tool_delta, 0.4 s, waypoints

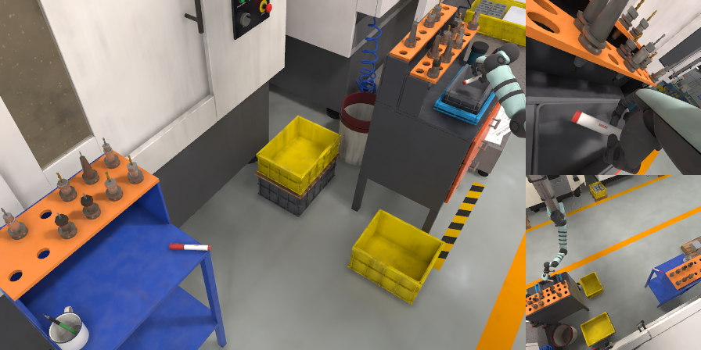R 898 1107 1552, 13 99 7, -10 -5 99, 4, tips 16 32 108, 22 57 109, 5 45 63, -12 43 56, -28 40 51. Base. Camera 1241, -1 74 67, 100 1 0

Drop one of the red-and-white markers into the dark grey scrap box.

R502510515502508495496t502509497i499490493m500500500r500500500l500500500 B500500500
